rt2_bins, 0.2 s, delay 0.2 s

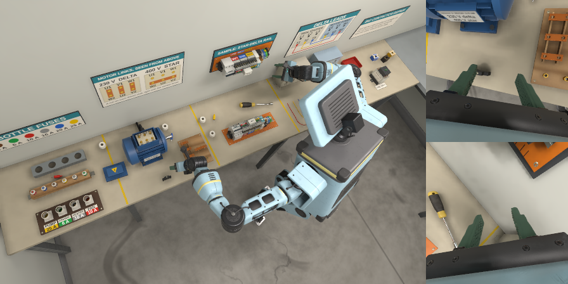R 571 -232 257, 72 2 -69, 55 -62 56, 53. L 504 547 107, 43 18 -89, -32 -89 -33, 72. Base. Camera 156 884 1560, 21 -36 -91, -66 -74 14

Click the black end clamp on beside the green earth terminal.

0 128 128 128 128 128 128 133 128 149 115 107 142 130 88 128 128 128
